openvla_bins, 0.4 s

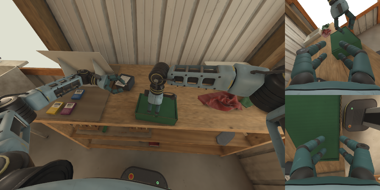R 60 71 515, -2 67 74, -22 72 -66, 34, tips 18 -26 131, 19 25 131, -19 25 131, -19 -25 131. L -120 -51 551, 97 24 2, -23 96 -18, 30, tips 18 23 131, 19 -23 131, -19 -23 131, -19 23 131. Base. Head 10 48. Camera 1397, 0 -67 -75

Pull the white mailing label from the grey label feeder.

162 72 135 115 112 139 27 128 132 128 128 125 127 128 125 127 128 131 127 128 128 128 128 128 128 68 128 128 128 128 128 128 128 128 128 128 128 128 128 128 128 128 128
